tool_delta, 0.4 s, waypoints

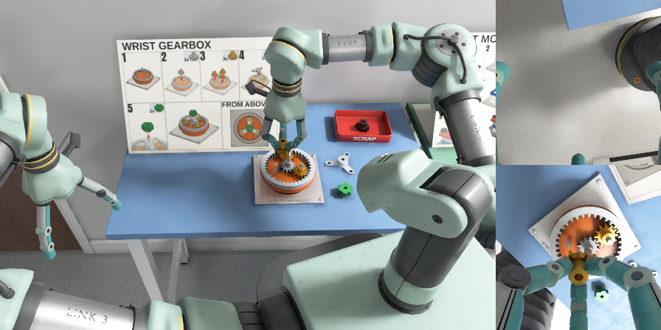R 72 657 691, 0 100 1, 90 0 43, 16, tips 0 -16 146, 14 8 147, -14 9 147. L -343 626 460, 0 100 0, 95 0 31, 142, tips 0 82 147, 71 -41 147, -71 -41 147. Camera 803, -1 73 68, 100 1 0

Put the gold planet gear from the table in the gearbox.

R496485533500500489485t500508497i489494495m511494495 L501501500
